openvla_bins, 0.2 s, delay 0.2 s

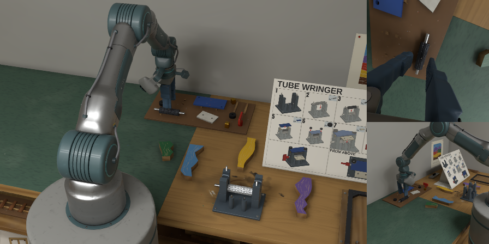R -60 -67 1989, 3 80 60, -28 59 -76, 35. Base. Camera 1238, -3 -79 -62

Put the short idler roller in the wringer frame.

128 128 128 128 128 128 99 128 128 128
